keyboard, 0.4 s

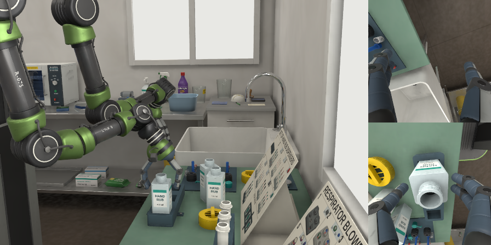R -83 463 1233, -1 100 1, -99 -1 14, 79, tips 0 -49 145, 12 47 146, -12 47 146. L -147 427 1746, 0 100 0, -82 0 57, 126, tips 0 75 145, 12 -74 147, -12 -74 147. Base. Camera 592, 0 20 98, 100 2 0

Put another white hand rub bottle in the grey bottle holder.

R> r20
